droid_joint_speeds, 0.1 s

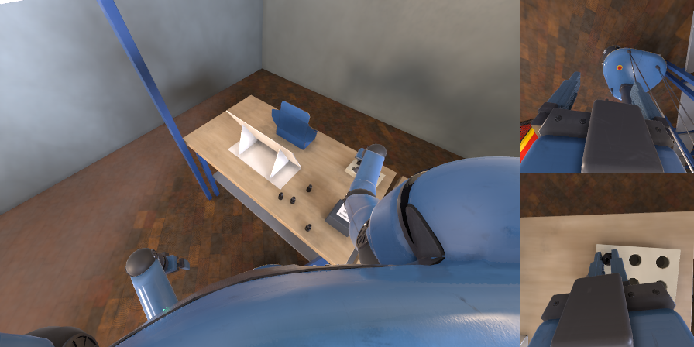R joints 51 35 52 2 -52 -3, 517 -736 73, 39 -42 -82, -75 -66 -2, 17. L joints 19 -25 126 0 -102 -19, 269 282 49, 0 0 -100, 0 -100 0, 94. Torso joints 725. Base. Head -17 56. Camera 98 -21 839, 53 -16 -83, -29 -96 0

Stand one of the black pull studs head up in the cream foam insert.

[0.00, 0.04, -0.20, 0.01, 0.16, -0.01, 1.00, 0.00, 0.00, 0.00, 0.00, 0.00, 0.00, 0.00, 0.000, 0.000, 0.000, 0.00, 0.00, 0.00]
